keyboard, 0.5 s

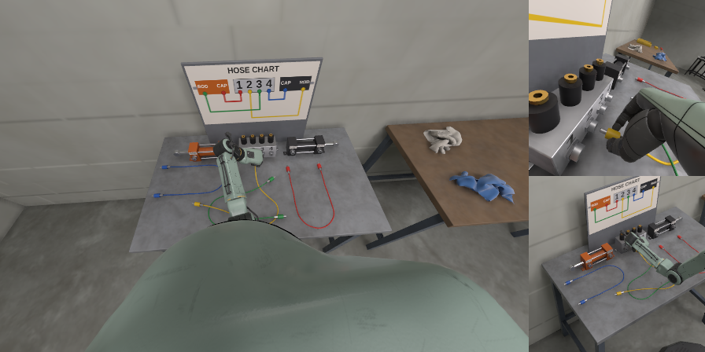R -56 778 596, -2 95 31, 100 0 8, 6, tips 20 39 148, 22 74 150, 8 55 75, -14 52 67. Base. Head -20 57. Camera 831, 0 84 54, 100 0 0

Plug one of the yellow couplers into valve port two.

> a2 r2 w8 e2 x6
